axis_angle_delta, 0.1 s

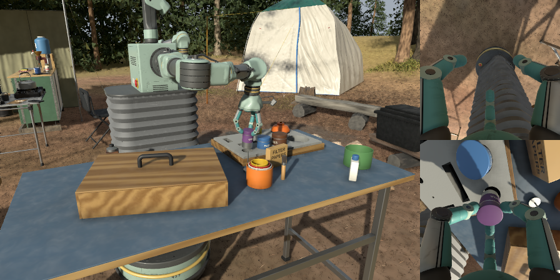R 283 -458 124, 0 12 -99, -72 -69 -8, 38, tips 0 -28 146, 23 13 146, -23 13 145. L 303 385 240, 0 0 -100, 96 -28 0, 85, tips 0 51 147, 44 -26 146, -44 -25 147. Base. Camera -294 -1436 462, 37 87 -32, 92 -39 -2

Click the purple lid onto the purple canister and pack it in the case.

right position: 0.1 0.0 -1.3; rotation: -0.55 -0.35 0.76 0.7; gripper: 2.3; thumb: 0.0 1.9 -0.8; index: -2.2 -1.4 -1.2; middle: 2.2 -1.3 -1.1
left position: 0.0 0.0 0.0; gripper: 8.6; thumb: 0.0 0.0 0.0; index: 0.0 0.0 0.0; middle: 0.0 0.0 0.0
base: 0.0 0.0 0.0
